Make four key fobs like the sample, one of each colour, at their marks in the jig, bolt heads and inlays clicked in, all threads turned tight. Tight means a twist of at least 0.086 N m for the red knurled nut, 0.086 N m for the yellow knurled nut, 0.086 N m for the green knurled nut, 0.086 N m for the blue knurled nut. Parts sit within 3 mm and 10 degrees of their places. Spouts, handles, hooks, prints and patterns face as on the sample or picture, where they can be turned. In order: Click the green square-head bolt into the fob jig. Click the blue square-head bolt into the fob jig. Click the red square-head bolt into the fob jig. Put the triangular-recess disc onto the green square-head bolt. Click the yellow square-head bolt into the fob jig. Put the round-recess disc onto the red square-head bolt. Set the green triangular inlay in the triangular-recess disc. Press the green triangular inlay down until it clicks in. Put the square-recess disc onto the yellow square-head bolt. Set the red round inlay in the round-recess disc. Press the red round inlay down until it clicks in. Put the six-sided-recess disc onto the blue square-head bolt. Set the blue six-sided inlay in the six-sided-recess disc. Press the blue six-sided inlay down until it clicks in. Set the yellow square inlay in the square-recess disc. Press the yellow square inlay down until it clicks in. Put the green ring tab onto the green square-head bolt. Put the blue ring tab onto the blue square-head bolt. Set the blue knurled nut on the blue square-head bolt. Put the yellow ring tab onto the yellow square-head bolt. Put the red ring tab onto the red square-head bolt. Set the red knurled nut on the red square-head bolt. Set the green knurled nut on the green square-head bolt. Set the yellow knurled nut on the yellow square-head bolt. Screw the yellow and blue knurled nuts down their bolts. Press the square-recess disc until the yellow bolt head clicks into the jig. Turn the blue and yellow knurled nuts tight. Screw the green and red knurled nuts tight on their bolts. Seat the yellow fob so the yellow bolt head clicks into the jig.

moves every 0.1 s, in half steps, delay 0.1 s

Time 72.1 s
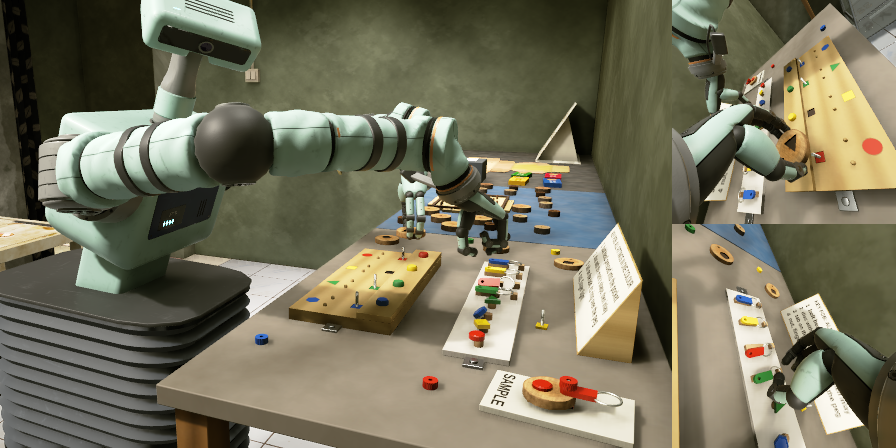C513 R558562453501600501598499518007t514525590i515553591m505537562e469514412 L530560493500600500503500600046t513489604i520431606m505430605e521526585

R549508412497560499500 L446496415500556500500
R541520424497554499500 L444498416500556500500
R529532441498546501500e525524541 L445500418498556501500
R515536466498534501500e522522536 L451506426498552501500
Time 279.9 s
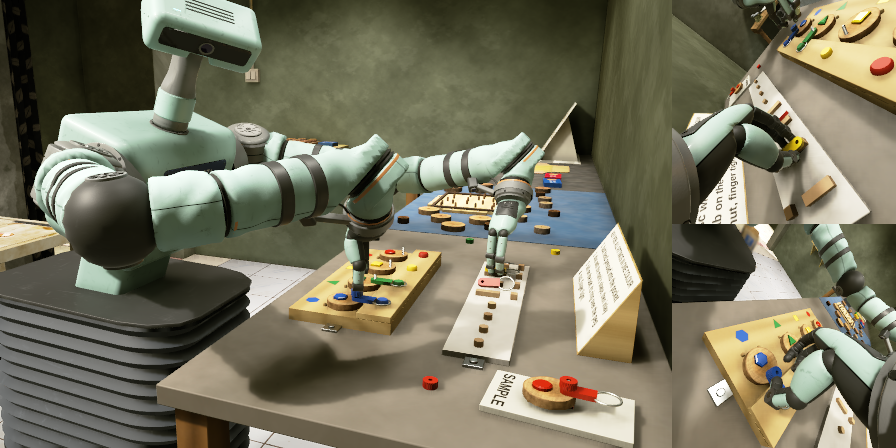C513 R507567441500600500505500600015t514520591i514558592m505536562e444530385 L568573482500600500537500593011t513473604i520450606m506449605e524542548

R506466479500504500500 L487456502
R514466455500508500500 L462448500
R524476431500514500500 L435450498500498500500
R530486415500516500500 L413466495
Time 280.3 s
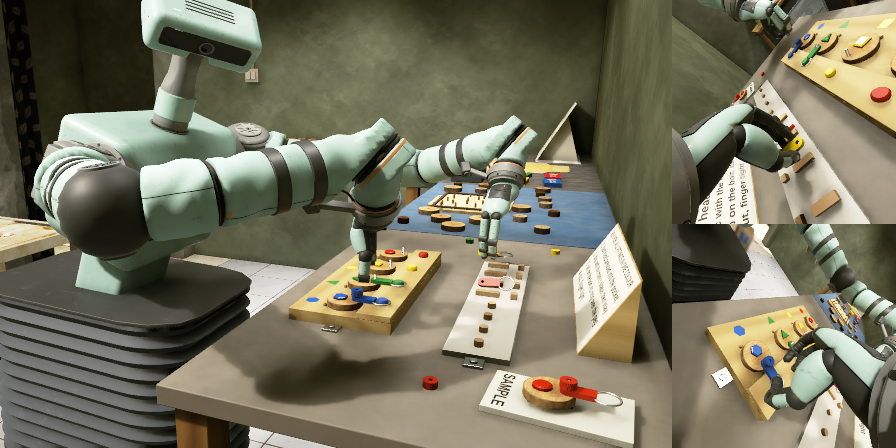C513 R509562434500600501510499600015t514520591i514558592m505536562e443527385 L563564482500600500537500593011t513473604i521450606m506449605e525541550

R532494406499518498500 L397482494
R534498401497518499500 L391492495
R534498401498518501500 L393498494501498502500
R533504404497518499500 L402506494
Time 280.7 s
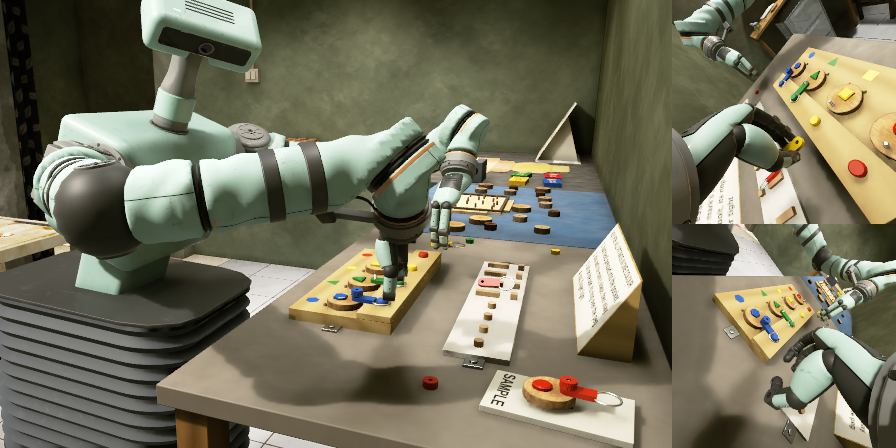C513 R517561413500600501523499597015t514520591i514558592m505536562e442527385 L541561480501600500536499593011t513473604i521450606m506449605e525545561

R532514409497518499500 L416512496499498503500
R526532425497516499500e535532523 L444518498
R519546447497514499500e532546520 L469522500
R508546471497510499500e520544513 L485514501
